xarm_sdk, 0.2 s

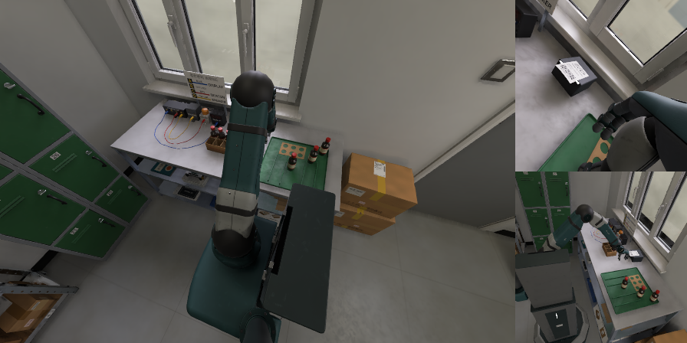R 141 -592 930, 1 0 -100, 10 -99 0, 43, tips 15 18 124, 24 76 126, 7 76 125. Base. Head -72 54. Camera -37 104 1606, 18 -55 -81, -95 -32 0
arm.set_servo_cartesian([140.8, -592.1, 930.3, 179.8, -0.3, 5.9])
arm.set_gripper_position(379)
arm.move_thumb(14.8, 17.9, 124.5)
arm.move_index(24.2, 75.7, 125.9)
arm.move_middle(6.8, 75.7, 125.4)
base.move(0.0, 0.0, 0.0)
head.move(-71.5, 54.4)

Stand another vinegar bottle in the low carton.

arm.set_servo_cartesian([72.5, -583.8, 928.8, 179.9, 0.3, -0.1])
arm.set_gripper_position(382)
arm.move_thumb(14.9, 17.9, 124.5)
arm.move_index(24.2, 75.6, 125.9)
arm.move_middle(6.9, 75.6, 125.4)
base.move(0.1, 0.0, 0.0)
